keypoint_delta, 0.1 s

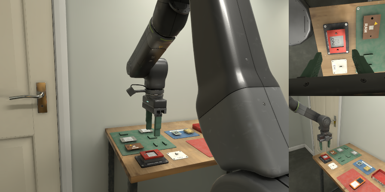R 39 233 649, 0 100 0, -37 0 93, 63. Camera 1177, 1 17 99, 100 -3 0

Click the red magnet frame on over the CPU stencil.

done
